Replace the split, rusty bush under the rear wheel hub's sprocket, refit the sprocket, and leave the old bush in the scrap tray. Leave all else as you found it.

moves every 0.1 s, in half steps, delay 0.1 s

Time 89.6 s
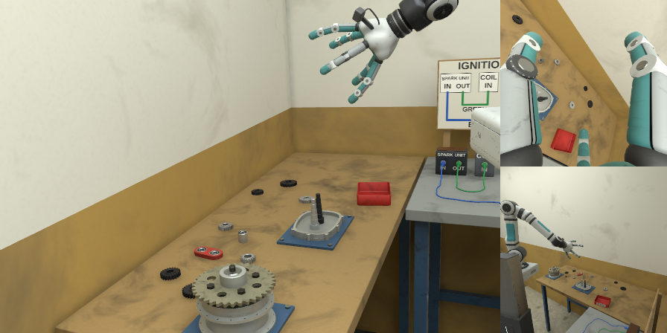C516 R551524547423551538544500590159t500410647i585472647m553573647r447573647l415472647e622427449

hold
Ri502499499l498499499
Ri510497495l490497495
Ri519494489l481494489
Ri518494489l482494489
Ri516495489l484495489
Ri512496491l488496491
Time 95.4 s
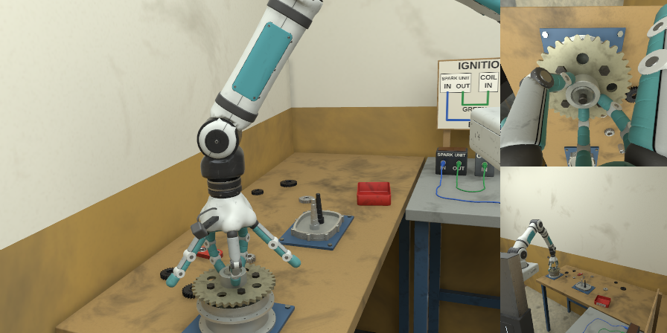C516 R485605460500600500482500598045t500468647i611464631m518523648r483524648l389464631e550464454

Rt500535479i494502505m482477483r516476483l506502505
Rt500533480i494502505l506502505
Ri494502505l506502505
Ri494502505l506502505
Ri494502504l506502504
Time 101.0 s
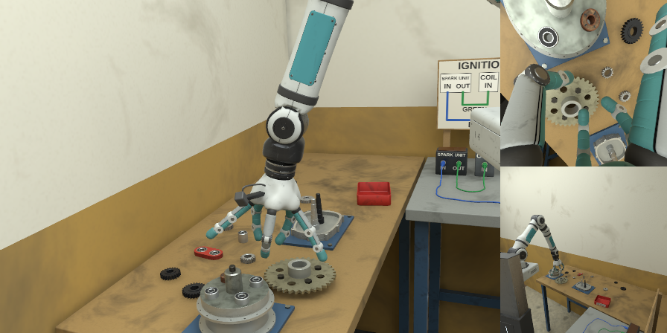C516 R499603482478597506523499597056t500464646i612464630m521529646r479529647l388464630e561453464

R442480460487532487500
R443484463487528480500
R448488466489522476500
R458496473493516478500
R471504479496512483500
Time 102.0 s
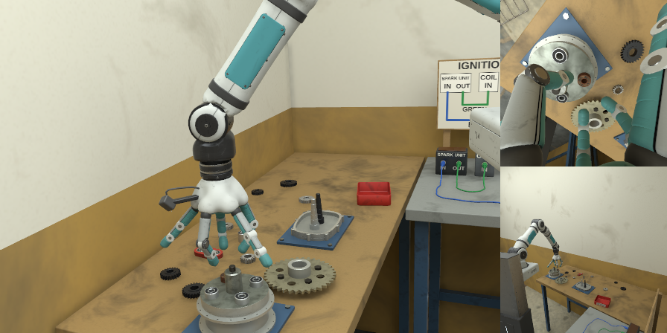C516 R481600469500600500550500586056t500464646i613464629m521529646r479529647l387463629e551463459

hold
R502500504
hold
hold
hold
R502516501t500503500m498497500r502497500
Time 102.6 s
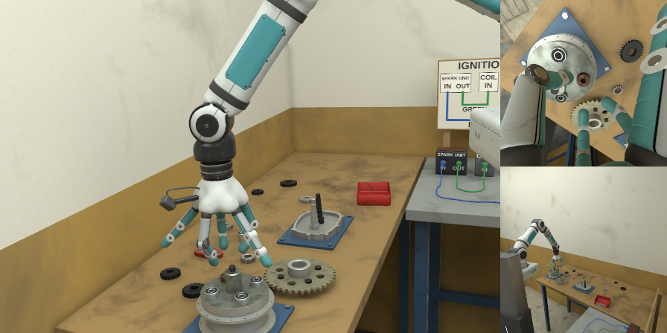C516 R481600470500600500550500586056t500464646i613464629m521529646r479529647l387463629e551463459

R502536501t500504500m498496500r503496500
R502544501t500504500m498496500r503496500
R502538501t500504500m497496500r503496500
R502528501t500504500m497496500r503496500
R502518501t500504500r503496500
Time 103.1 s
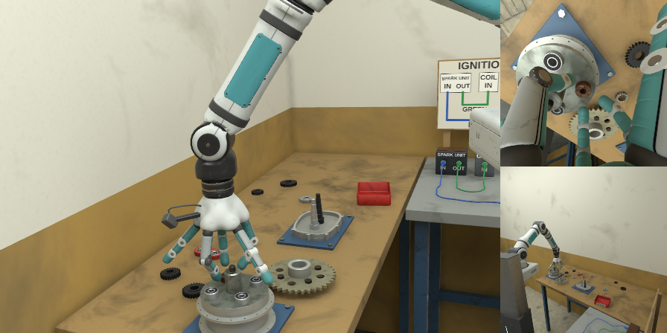C516 R481610470500600500550500586044t500470646i613464629m518524646r482524647l387463629e547470460

R502510501t500504500m497496500r503496500
R503506502t500504500m497496500r503496500
Rt500504500m497496500r503496500
Rt500504500m497496500r503496500
Rt500504500m497496500r503496500
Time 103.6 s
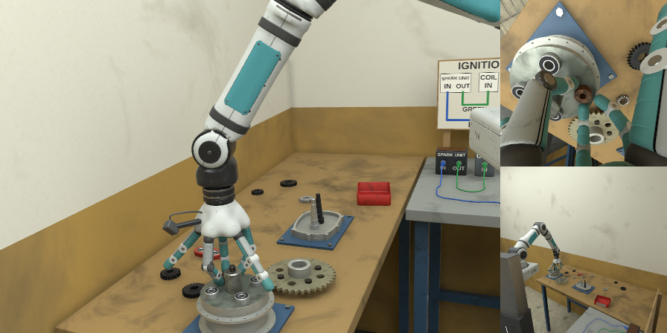C516 R481612470500600500550500586032t500476646i613464629m514519647r486519647l387463629e546471460

Rt500504500m497496500r503496500
Rt500504500m497496500r503496500
Rt500504500m497496500r503495500
Rt500499500m498498500r501499499
Rt500512494i499500501m493491494r507490494l501500501
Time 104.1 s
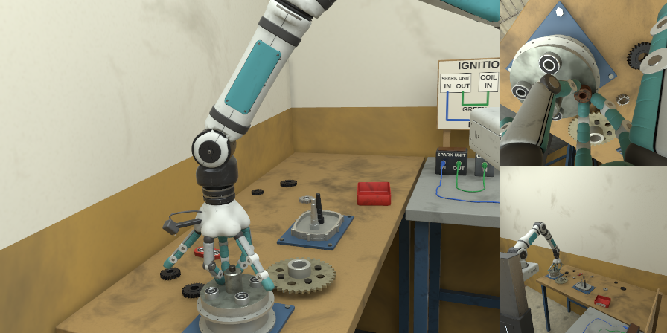C516 R481612470500600500550500586023t500479647i613464629m511515648r489515648l387463629e546471460

Rt500524485i496501504m487483486r513482486l504501504
Rt500531477i493502506m483477479r518476479l507502506
Ri493502506m484478481l507502506
Ri494502505r516477481l506502505
R503498499t500529479i494502505l506502505
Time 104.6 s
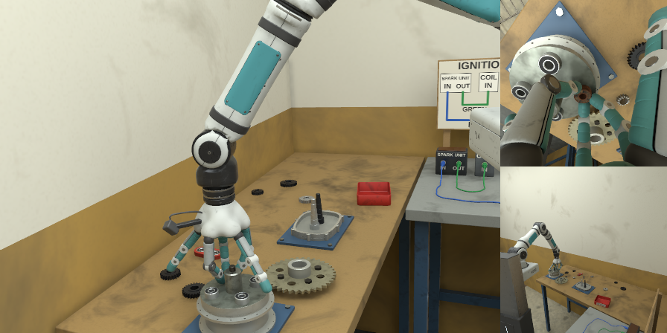C516 R481612470500600500550500586019t500482645i606466636m510514646r491514646l394465636e546471460

R503496499i494502505l506502505
hold
hold
hold
R502484501
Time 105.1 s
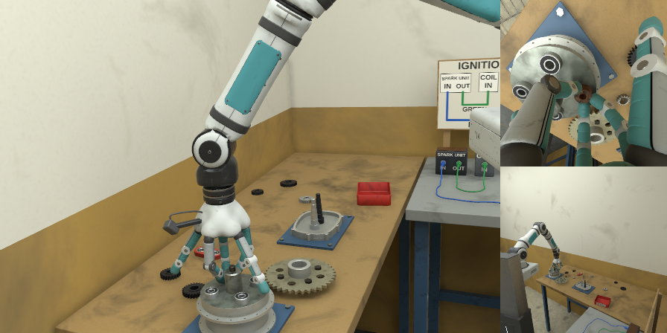C516 R481612470500600500550500586019t500482645i600467640m510514646r491514646l400467640e546471460

R503466502
R511448512500500507500r515475480
R521440526502498516500
R543448552506496523500
R559462574509494530500
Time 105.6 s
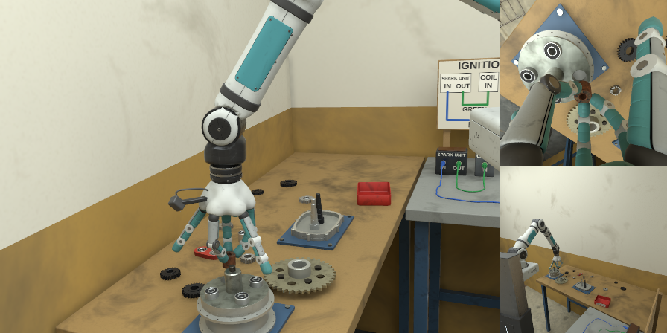C516 R484601473492600501549503587019t500482645i600468640m510514646r491514646l400467640e552462460

R566478586512494529500
R568486590514494526500
R567492591514494516500
R565496590511494505500
R565500590511492498500
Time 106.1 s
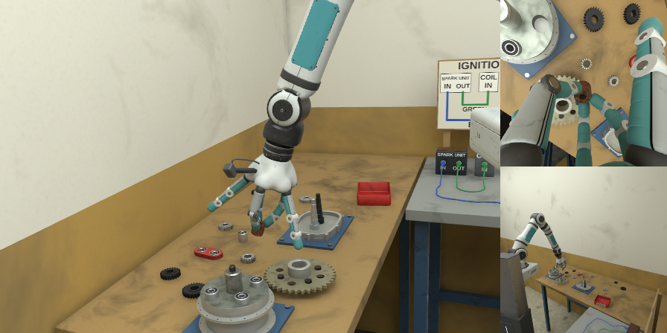C516 R502596499471595512543502590019t500482645i600468640m510514646r491514646l400467640e568449471

R567500591512492493500
R567502591510492492500
R567504591508492491500
R567504591507492493500
R565506590509492494500
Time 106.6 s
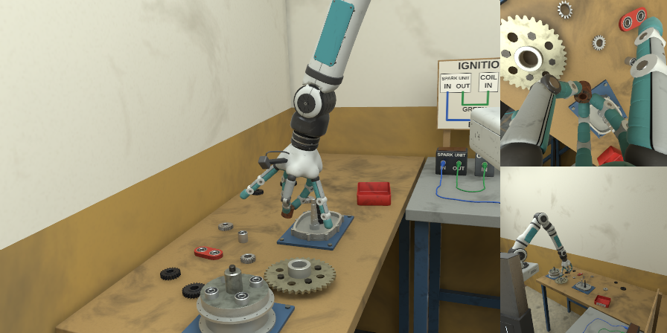C516 R518597521475595517536493593019t500482645i600468640m510514646r491514646l400467640e573448480

R565508590510492492500
R567508591510492492500
R567508591509492494500
R567508589509492494500
R567510589508490491500
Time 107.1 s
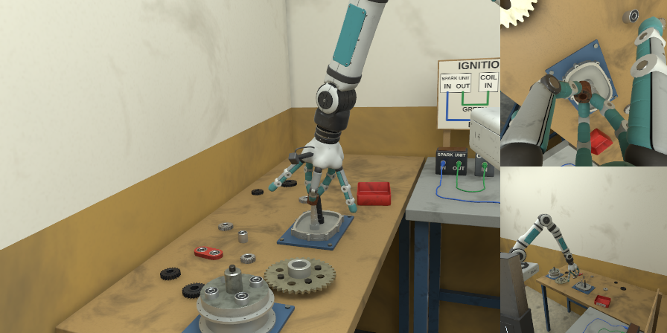C516 R535600545479595523528484595019t500482645i600468640m510514646r491514646l400467640e580451493

R567510589510490492500t500528480m484477481r514475480
R568510590509492494500
R567510589509492494500
R567512589509492494500
R568512587508492491500
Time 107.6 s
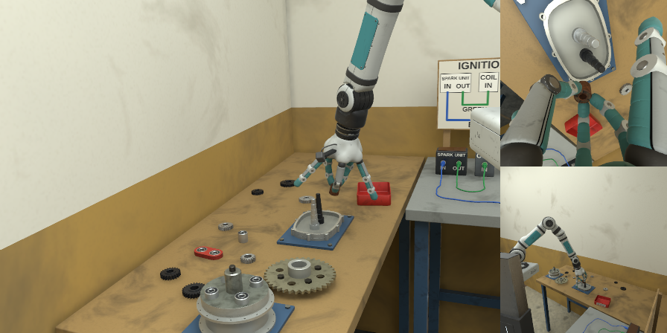C516 R553603569484595528518475595019t500482645i600468640m510514646r490514646l400467640e588456505

R566514586508492491500
R566514586507494493500
R565514587507494493500
R565514587505494492500
R564516585504494491500
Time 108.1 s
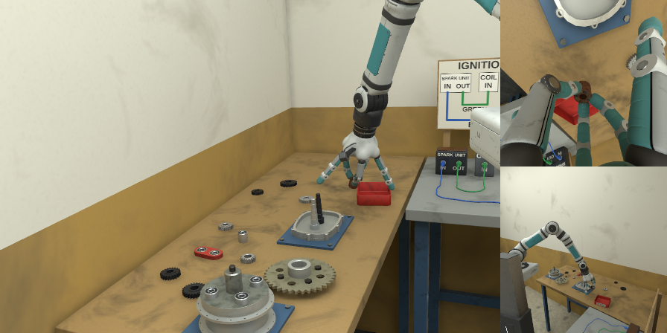C516 R572608596489594533509468594019t500482645i600468640m510514646r490514646l400467640e598467518

R564516585504494491500
R563518584503494492500
R559520579502496494500
R548520562501498496500
R532516542
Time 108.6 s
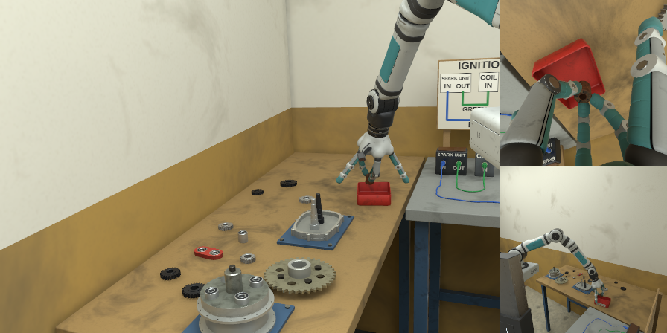C516 R588614617494594533502467594019t500482645i600468640m510514646r490514646l400467640e606481528

R516506520501498498500
hold
R499498497
R499498497
hold
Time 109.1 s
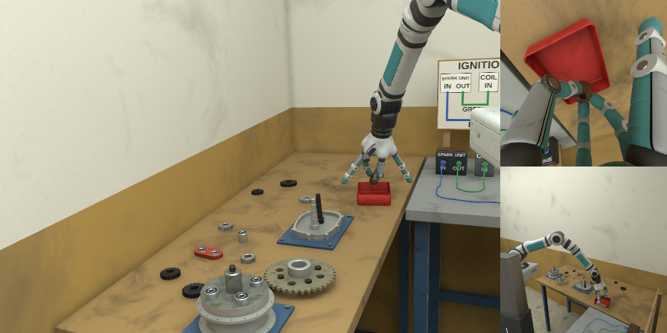C516 R590616620494594533501467594019t500482645i600468640m510514646r490514646l400467640e607483529

hold
R499498497
R498498496
hold
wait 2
R501510498
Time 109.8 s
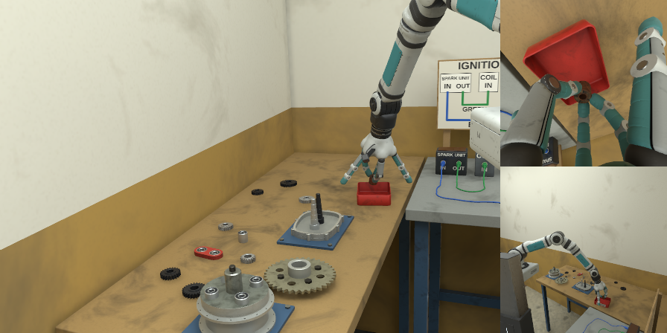C516 R589616620494594533501467594019t500482645i600468640m510514646r490514646l400467640e606483529

R499522497
R499530497
R498530499
R499526497
R501518498
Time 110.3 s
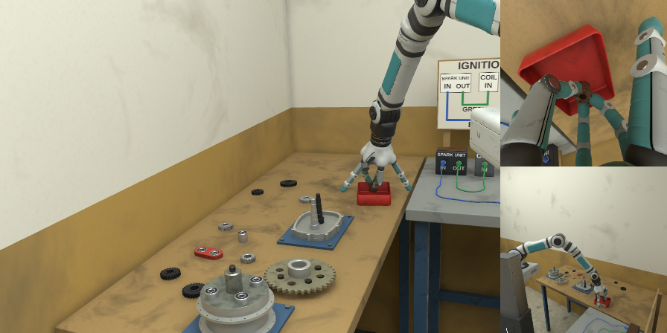C516 R589623620494594533501467594019t500482645i600468640m510514646r490514646l400467640e606489531

hold
R501500498
hold
hold
R501500498t500515491m492487491r508486491
R501504498t500501500m500499500r500499500
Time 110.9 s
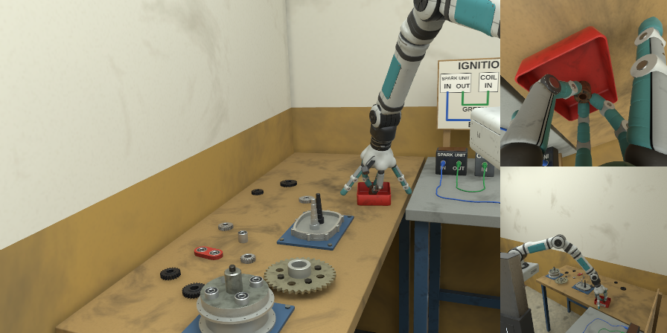C516 R589625620494594533501467594019t500482645i600468640m510513646r490514646l400467640e606490531

Rt500499500m500501500r500501500
Rm500501500r500501500
Rt500500499m500501499r500500499
R499494497t500500499r499500499
R499478497t500496499i501500499m503504499r497504499l499500499
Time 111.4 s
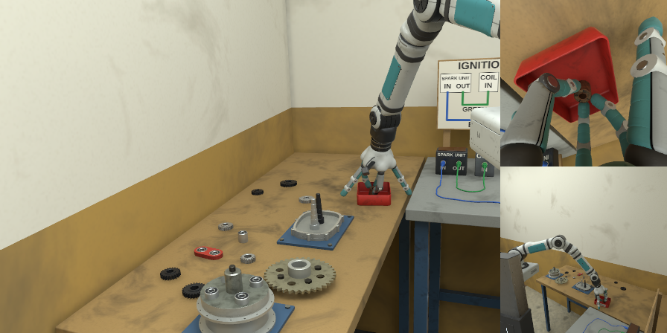C516 R589625620494594533501467594024t500479646i600468640m511515646r489516647l400467640e606491532

R498458496t500490500i507498495m506509500r493509500l493498495
R486438489502502501500t500487501m508511501r492511501l492498494
R469428478502504504500t500488501i509497493m508510501r493510501l492497493
R447430463501504506500t500494501i507498494l493498494
R432442454501502506500i505498495l493498494
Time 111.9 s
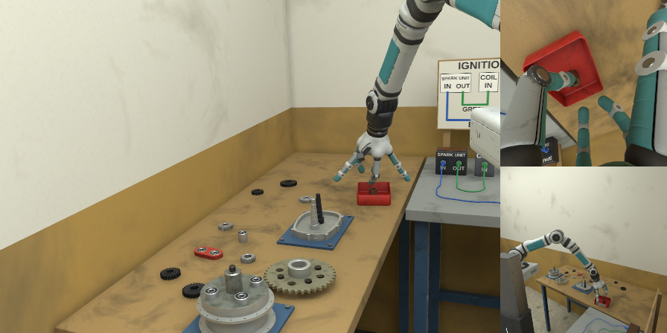C516 R584612617493594535504466594051t500466646i607465634m519526646r481526647l394466635e605480528

R421454449500502507500i504499496l493498494
R418462447499504509500l496499496
R416468446498504511500i502499498
R416472446496504509500
R414476444496504509500
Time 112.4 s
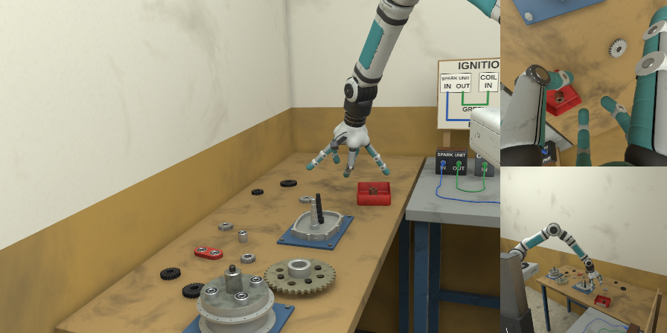C516 R562601603487593535509466594055t500465647i609465633m521528646r479528647l388464629e596468518

R416480443495504508500i504499496
R416484443495506508500
R413486443495506508500
R413488443495504508500
R414492442495504508500
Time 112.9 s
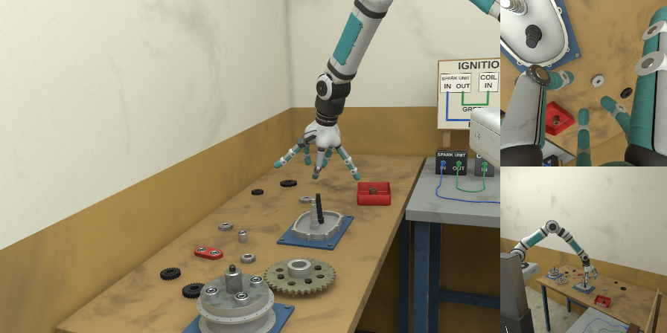C516 R536597587481593531517472595055t500465647i609465633m521528646r479528647l387464629e584463509

R414496442495504508500
R414498442495506508500
R416502443495506508500
R414506444495504508500
R414512444489504502500
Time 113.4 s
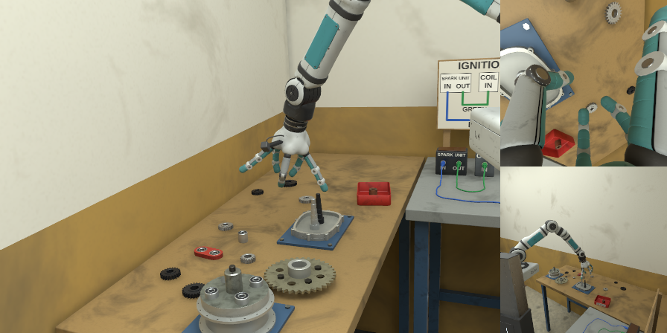C516 R512597572476593527523478595055t500465647i609465633m521528646r479528647l387464629e574465502

R416518446483504496500
R418528449479504489500
R423536453476504482500
R433546459476504478500
R447554468476502478500
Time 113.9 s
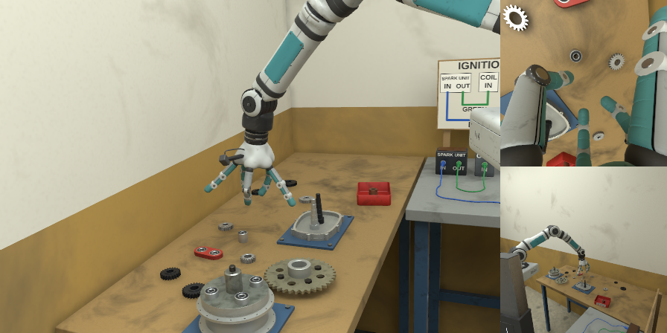C516 R493605560487598512526492596055t500465647i609465633m521528646r479528647l387464629e562476501

R470552480483502482500
R488542490489502488500
R498522496
R501506498498500499500
hold
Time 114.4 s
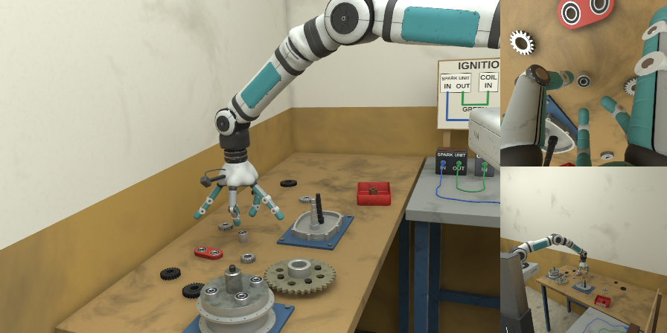C516 R487616556500600500527500596055t500465647i609465633m521528646r479528647l387464629e554498502

hold
R501516498t500502500m499499500r501498500
R501534498t500505500m497497500r503495500
R503542499t500505500
R502536501t500505500m497496500r503495500
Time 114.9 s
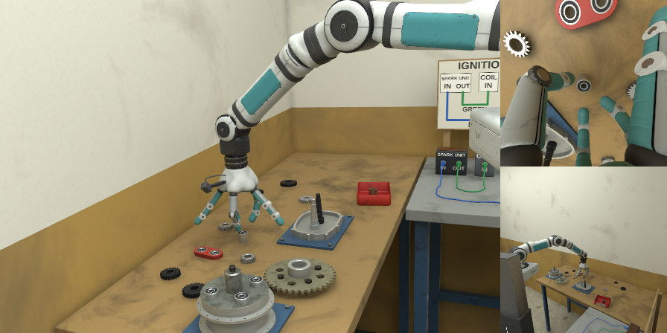C516 R487622556500600500527500596048t500469647i609465633m519526646r482525647l387464629e553503503

R503528499t500505500m497496500r504495500
R501518498t500505500m497496500
R501508498t500505500m497496500r504495500
R501504498t500505500m497496500r504495500
Rt500505500m497496500r504495500
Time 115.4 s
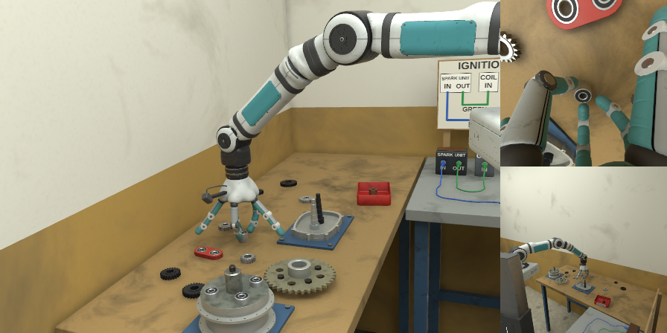C516 R487627556500600500527500596035t500475647i609465633m515521647r486519647l387464629e553507503

Rt500505500m497496500r504495499
Rt500505500m497496500r504495499
Rt500505500m497496500r504495500
Rt500500499m497496500r500499500
Rm497495500
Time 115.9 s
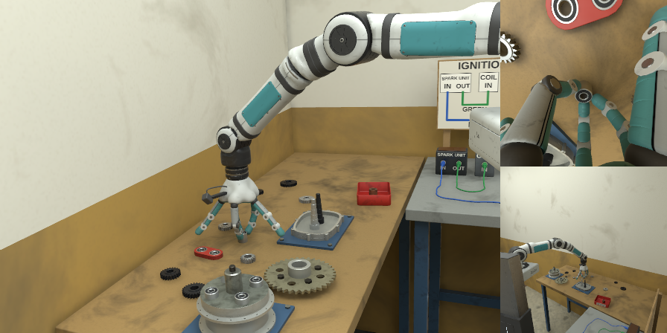C516 R487627556500600500527500596023t500481648i609465633m512516647r490515648l387464629e553507503

Rt500514493i503499497m494491495r507489493l502500502
Rt500526485i500499500m489484488r514481486l506501505
Rt500527484i497501503m489484487r514481486l506502505
Rt500524485i495502504l506502505
Ri494502505r512480486l506502505
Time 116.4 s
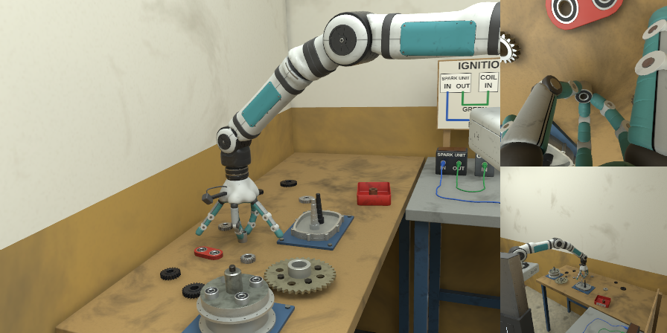C516 R487627556500600500527500596020t500482646i607465635m510515646r491515647l392465633e553507503

Ri495502504l506502505
R504498498i495501503l506502504
Ri497501502l506502504
Rl506502504
R503496499i496501502r511480486l507502504
